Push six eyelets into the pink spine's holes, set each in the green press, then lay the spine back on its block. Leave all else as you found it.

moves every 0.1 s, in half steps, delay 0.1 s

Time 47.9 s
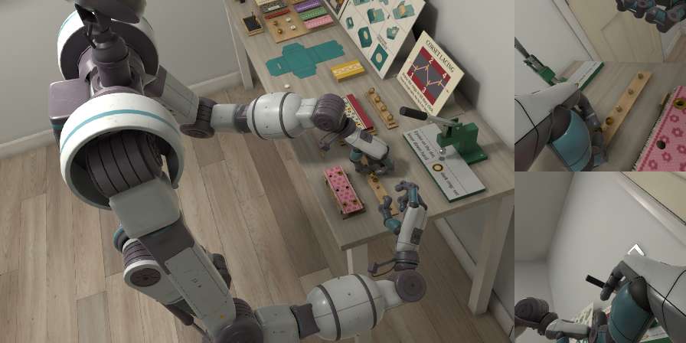C546 R541790494474500596568429519011t524536634i526580636m509555592e436790403 L532820541500600500403500523000t525452631i526421635m509446584e401787588

L497484501i501504499m500499497
L500464500t500498499i501505498m500499497
L501440498497500501500t500498499m500499497
L498428493495496502500i500503499
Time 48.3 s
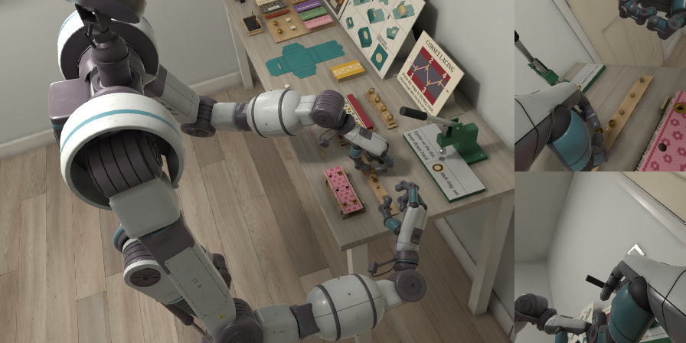C546 R541790494474500596568429519011t524536634i526580636m509555592e436790403 L532814541500600499403500523000t525451632i526421635m509444580e403786589

L495434485487492506500m500500498
L491448477479486509500t501496499i501504499
L491456473472482511500i501504498
L490462470470482512500
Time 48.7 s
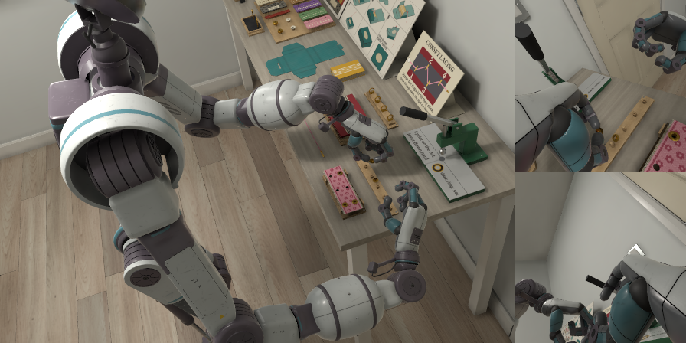C546 R541790494474500596568429519011t524536634i526580636m509555592e436790403 L530801536496599485401498514000t525451632i526421635m509444579e405786586

L488464470470482512500
L488464470472480513500t500496498i501505498
L488464470472480513500
L488464470472482513500
